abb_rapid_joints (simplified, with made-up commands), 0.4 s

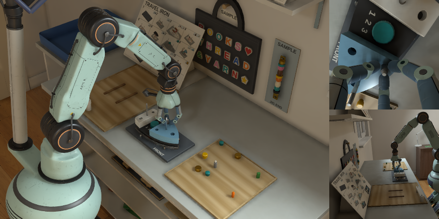R joints 9 12 118 2 41 -10, 389 -64 87, 0 0 -100, 100 0 0, 16, tips 0 -16 146, 14 8 146, -14 8 146. Torso joints 245. Base. Camera -560 -1107 1261, 52 58 -62, 75 -66 0
MoveAbsJ [8.9,11.9,117.8,1.8,41.1,-10.3], v10, fine, tool0;
g_MoveTo 15.6;
Set_thumb [0.0,-15.8,146.2];
Set_index [13.8,8.1,146.1];
Set_middle [-13.6,7.6,146.1];
Set_torso [244.9];
Set_base [0.0,0.0,0.0];

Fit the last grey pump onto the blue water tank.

MoveAbsJ [9.2,8.8,116.1,1.8,45.9,-10.4], v80, fine, tool0;
g_MoveTo 20.8;
Set_thumb [0.0,-18.8,146.1];
Set_index [15.8,9.1,146.1];
Set_middle [-15.6,9.6,146.1];
